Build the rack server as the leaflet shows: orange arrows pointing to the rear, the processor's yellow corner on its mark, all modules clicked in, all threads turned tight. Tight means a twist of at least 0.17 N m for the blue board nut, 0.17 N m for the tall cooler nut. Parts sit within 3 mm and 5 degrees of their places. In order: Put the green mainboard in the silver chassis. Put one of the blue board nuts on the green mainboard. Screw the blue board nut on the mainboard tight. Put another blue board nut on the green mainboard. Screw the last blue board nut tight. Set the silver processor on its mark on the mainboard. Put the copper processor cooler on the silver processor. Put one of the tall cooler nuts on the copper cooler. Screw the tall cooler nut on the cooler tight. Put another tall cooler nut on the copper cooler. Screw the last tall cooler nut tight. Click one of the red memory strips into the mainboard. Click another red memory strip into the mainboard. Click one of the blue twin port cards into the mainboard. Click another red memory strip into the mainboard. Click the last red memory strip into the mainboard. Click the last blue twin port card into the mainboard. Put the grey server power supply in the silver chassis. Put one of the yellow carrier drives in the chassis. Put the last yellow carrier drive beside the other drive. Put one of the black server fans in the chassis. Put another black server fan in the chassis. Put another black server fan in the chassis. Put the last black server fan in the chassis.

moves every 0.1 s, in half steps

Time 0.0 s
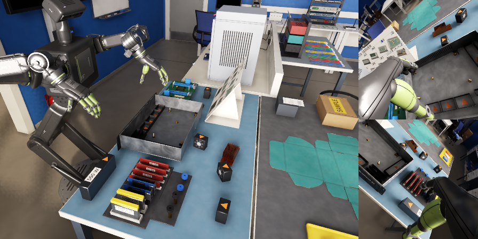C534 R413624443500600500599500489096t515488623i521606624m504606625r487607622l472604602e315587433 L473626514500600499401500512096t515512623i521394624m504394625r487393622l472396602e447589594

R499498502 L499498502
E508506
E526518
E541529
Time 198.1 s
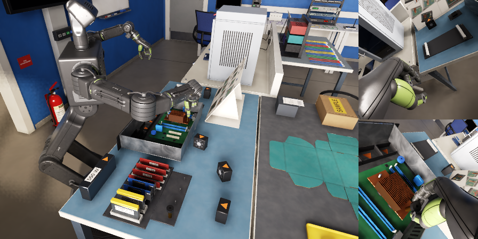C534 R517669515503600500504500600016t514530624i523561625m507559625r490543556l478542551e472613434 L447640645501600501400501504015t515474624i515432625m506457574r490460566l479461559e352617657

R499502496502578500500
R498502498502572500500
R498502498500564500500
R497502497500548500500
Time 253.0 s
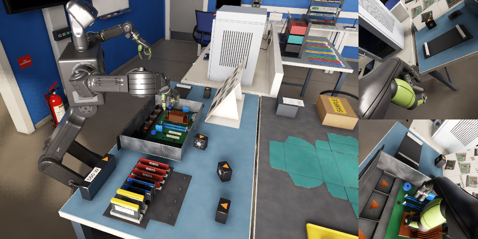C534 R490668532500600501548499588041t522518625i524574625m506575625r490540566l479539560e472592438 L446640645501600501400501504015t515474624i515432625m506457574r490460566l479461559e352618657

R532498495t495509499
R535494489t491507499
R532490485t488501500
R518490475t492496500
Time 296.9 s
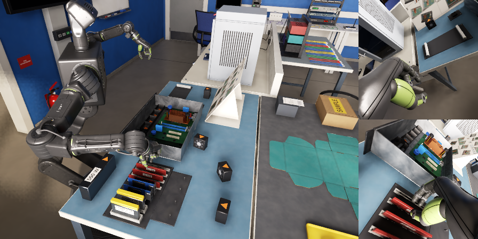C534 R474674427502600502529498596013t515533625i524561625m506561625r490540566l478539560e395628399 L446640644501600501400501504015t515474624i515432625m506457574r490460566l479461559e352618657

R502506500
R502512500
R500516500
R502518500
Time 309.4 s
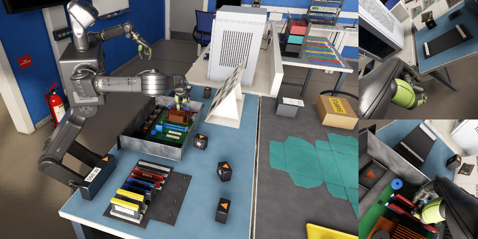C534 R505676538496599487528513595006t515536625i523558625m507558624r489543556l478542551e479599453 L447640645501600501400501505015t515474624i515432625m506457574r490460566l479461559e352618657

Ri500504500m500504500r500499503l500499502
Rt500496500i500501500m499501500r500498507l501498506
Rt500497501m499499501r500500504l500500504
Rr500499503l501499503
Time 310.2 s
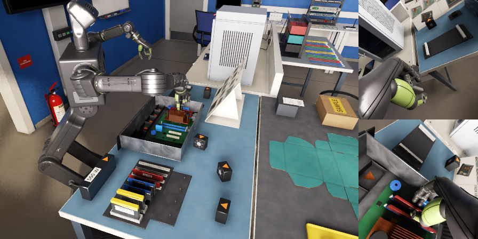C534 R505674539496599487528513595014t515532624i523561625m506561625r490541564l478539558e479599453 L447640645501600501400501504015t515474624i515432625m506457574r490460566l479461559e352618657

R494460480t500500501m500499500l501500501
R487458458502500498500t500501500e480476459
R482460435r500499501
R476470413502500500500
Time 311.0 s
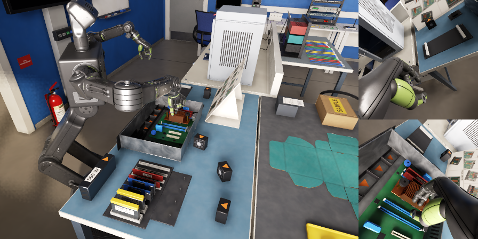C534 R497664505498600491529509595014t515532625i523561625m506561626r490540566l479539559e461597423 L447641645501600501400501504015t515474624i515432625m506457574r490460566l479461559e352618657

R470494393502500500500
R470494393502500500500
R470496393502500500500
R471496391502500500500
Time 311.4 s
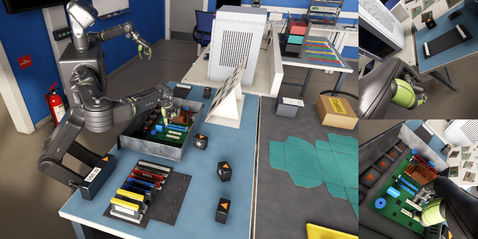C534 R490663482499600494529506596014t515532625i523561625m506561626r490540566l479539559e441605406 L447640645501600501400501504015t515474624i515432625m506457574r490460566l479461559e352618657

R473494392502500500500
R472496394502500500500
R472496394502500498500
R472496394502500500500
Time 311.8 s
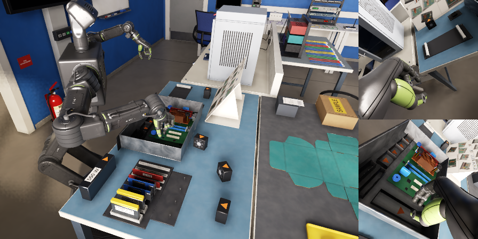C534 R484662459500600496529504596014t515532625i523561625m506561626r490540566l479539559e419615398 L446640645501600501400501505015t515474624i515432625m506457574r490460566l479461559e352618657

R472498394502500500500e426540494
R473502392502500500500e433542499
R474504394502500500500
R474506394502500500500
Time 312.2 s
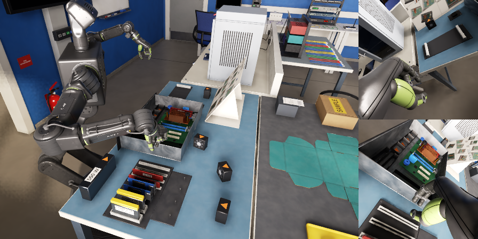C534 R478663436501600499529501596014t515532625i523561625m506561626r490540566l479539559e404623398 L446640644501600501400501505015t515474624i515432625m506457574r490460566l479461559e352618657

R474508394502500500500
R474510394502500500500e472514504
R474510396502500500500e481514504
R478508403e491508502
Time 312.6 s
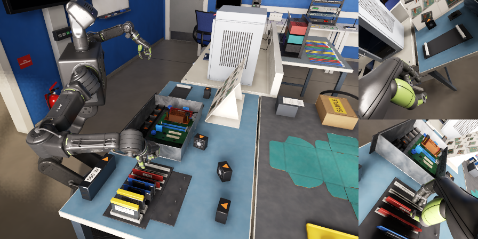C534 R472665413501600501529498596014t515532625i523561625m506561626r490540566l479539559e396627399 L446640644501600501400501504015t515474624i515432625m506457574r490460566l479461559e352618657

R482508416500500500500
R487506440
R492504461500500500500
R498500481
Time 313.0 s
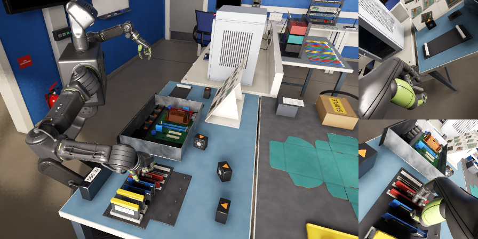C534 R469667401502600502529497596014t515532625i523561625m506561626r490540566l479539559e396627399 L446640644501600501400501504015t515474624i515432625m506457574r490460566l479461559e352618657

hold
hold
hold
hold
R502500502
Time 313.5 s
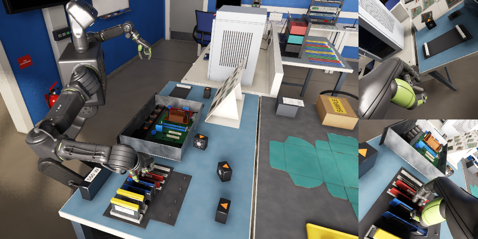C534 R469666401502600502529498596014t515532625i523561625m506561626r490540566l479539559e396626399 L446640644501600501400501504015t515474624i515432625m506457574r490460566l479461559e352618657

R503500505
hold
hold
hold
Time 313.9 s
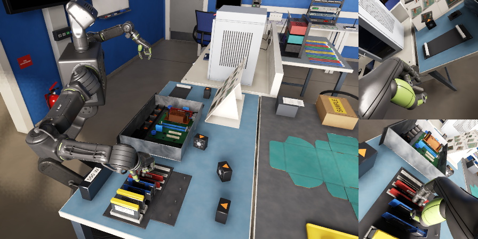C534 R469667401502600502529498596014t515532625i523561625m506561626r490540566l479539559e396626399 L446640644501600501400501504015t515474624i515432625m506457574r490460566l479461559e352618657

R502502500t500498500i500502501m500502500
R502508500
R502518502i500502500
R502526502
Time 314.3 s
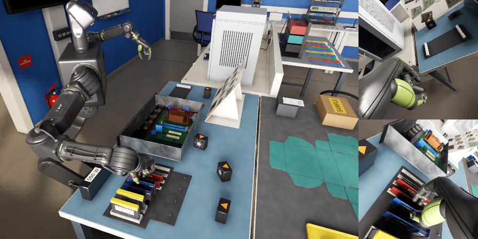C534 R470670401502600502529498596017t515531625i523563625m506563626r490540566l479539559e396626399 L446640644501600501400501504015t515474624i515432625m506457574r490460566l479461559e352618657

R502528500
R502526500
R502520500500498500500
R500512500
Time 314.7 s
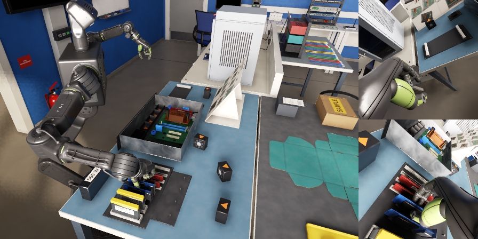C534 R470675401502600502528497596018t515530625i523563625m506563626r490540566l479539559e396627399 L446640644501600501400501504015t515474624i515432625m506457574r490460566l479461559e352618657

hold
R500500502
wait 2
Rt500506500i500496500m500494500
hold
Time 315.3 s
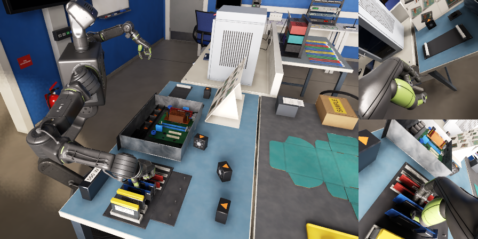C534 R470675401502600502528497596013t515533625i524562625m506561626r490540566l479539559e396627399 L446640644501600501400501504015t515474624i515432625m506457574r490460566l479461559e352618657

Rt500506500i500496500m500494500
Rt500505500i500495500m500494500
Rt500500499m500499499
Rt500500499i500495500
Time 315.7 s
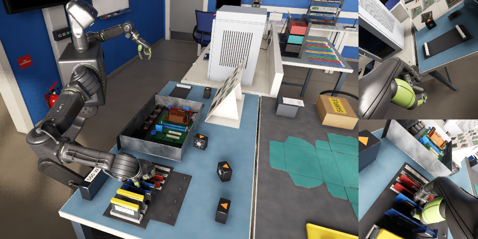C534 R470675401502600502528497596008t515534625i524557626m506557626r490540566l479539559e396627399 L446640644501600501400501504015t515474624i515432625m506457574r490460566l479461559e352618657

Rt501507498i500499499m500496498
Rt501514497i499497499m500493498r500501498l500500499
Rt502520494i499495498m499490497r500500497l500500497
Rt502520493i498492497m499490496l501500497
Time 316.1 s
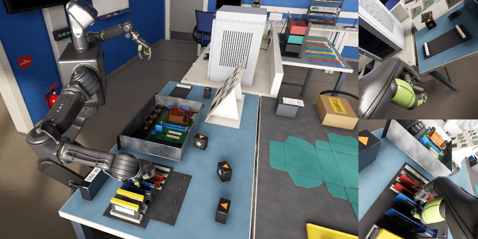C534 R470675401502600502528497596005t515537625i524557626m506557626r490540564l478540557e396627399 L446640644501600501400501504015t515474624i515432625m506457574r490460566l479461559e352618657

Rm499489495r500500497
Rr500500497l501501498
Rl500500498
Rr500500497l500500498
R502498500l500500498
R502494500
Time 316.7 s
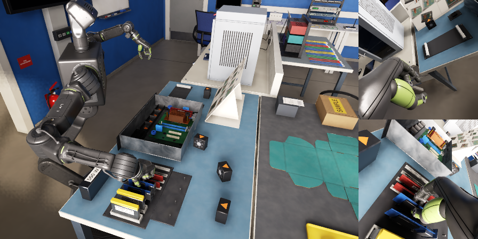C534 R470675401502600502528497596005t515537625i523557625m507556626r490540559l479540553e396627399 L446640644501600501400501504015t515474624i515432625m506457574r490460566l479461559e352618657

R502488500r500501497l500501498
R502472502
R501454504
R502438509m499489494r500501499l500501499e502500500
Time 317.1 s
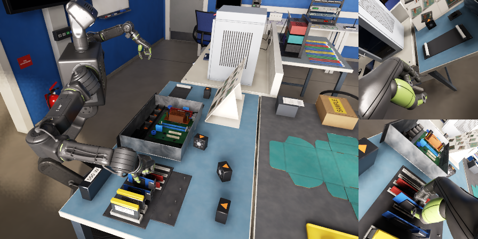C534 R470668402502600502528498596005t515537625i523557625m507556626r490541557l478541552e396626399 L446640644501600501400501504015t515474624i515432625m506457574r490460566l479461559e352618657

R508430520
R516438540498500500500
R523452562t501518493r500501499
R531468583498500498500
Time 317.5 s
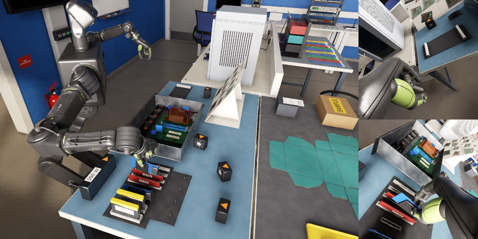C534 R473656412502600501528499596005t515537625i523557625m507556626r490542556l478542551e398625398 L446640644501600501400501504015t515474624i515432625m506457574r490460566l479461559e352618657

R536482596499500496500
R537488600e525494497
R537488600501500496500e535490498
R538486598499500496500e537486498
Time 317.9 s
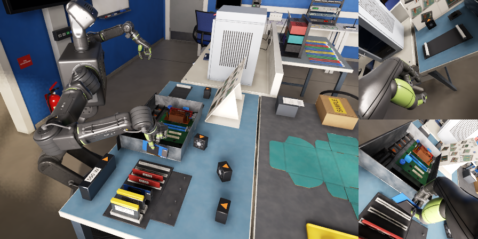C534 R481654433505600500528499596005t515537625i523557625m507556626r490542556l478542551e404623398 L446640644501600501400501504015t515474624i515432625m506457574r490460566l479461559e352618657

R535488600499500496500
R537492600
R537496600501500496500
R537502600499500496500
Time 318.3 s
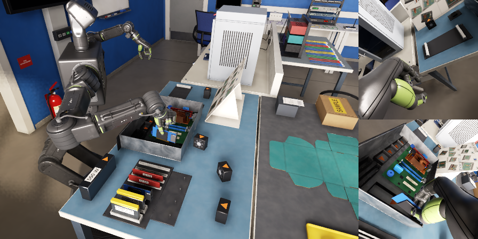C534 R489652455507600499528499596005t515536625i523557625m507556625r490542556l478542551e415616398 L446640644501600501400501504015t515474624i515432625m506457574r490460566l479461559e352618657

R536506598499500496500
R536508598499500494500
R535510594
R530510578
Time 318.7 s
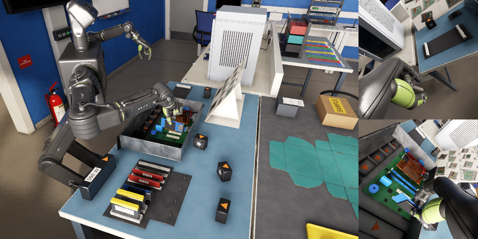C534 R496654476509600498527499596005t515537625i523557625m507556625r490542556l478542551e431609402 L447640645501600501400501504015t515474624i515432625m506457574r490460566l479461559e352618657

R522510558501500496500
R513518534
R505528515
R502540502
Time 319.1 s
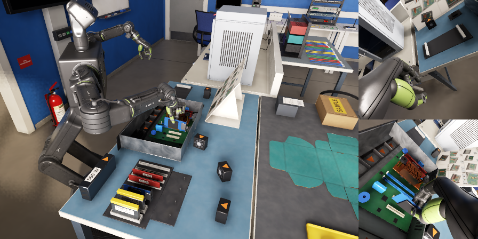C534 R499659483511599498527499596005t515537625i523557625m507556625r490542556l478542551e439606405 L447640645501600501400501505015t515474624i515432625m506457574r490460566l479461559e352618657

R500546498
R498538498
R498526500t500518493i499493497m499489494r499501500
hold
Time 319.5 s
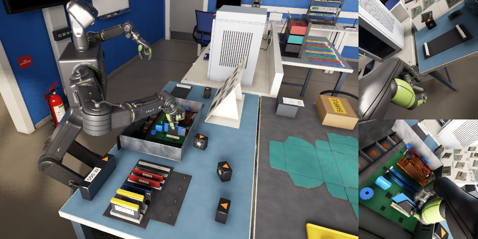C534 R499667483511599498527499596005t515536625i523557625m507556625r490543556l478542551e439608405 L447640645501600501400501504015t515474624i515432625m506457574r490460566l479461559e352618657

hold
R500498500
hold
hold
R500500498500494498500
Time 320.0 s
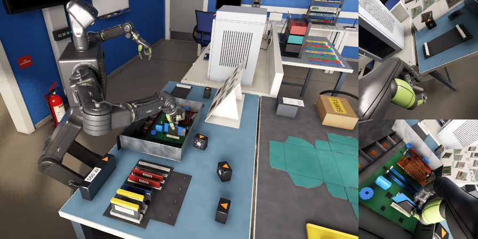C534 R499667483511599499527498596005t515536625i523557625m507555625r489543556l478542551e440608405 L447640645501600501400501504015t515474624i515432625m506457574r490460566l479461559e352618657

R498502498500488498500
R498506498500486498500t500518494i499494498m498489494
R498508500500490498500
R498506500
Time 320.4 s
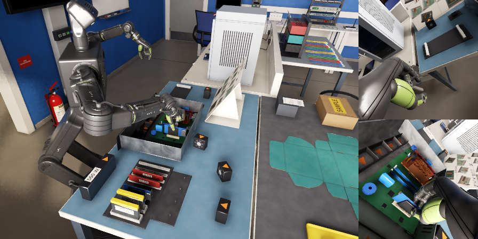C534 R499669483513599500519498598005t515536625i523557625m506555625r489543556l478542551e440608405 L447640645501600501400501504015t515474624i515432625m506457574r490460566l479461559e352618657

R498504498500498500500
R500502500e502492502
hold
R500500502
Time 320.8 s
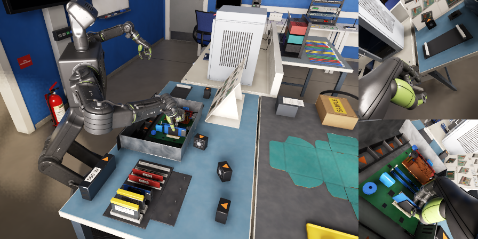C534 R499669483513599500518498598005t515536625i523557625m506555625r489543556l478542551e440608406 L446640645501600501400501504015t515474624i515432625m506457574r490460566l479461559e352618657

hold
R500502500
R498502498
R499502496
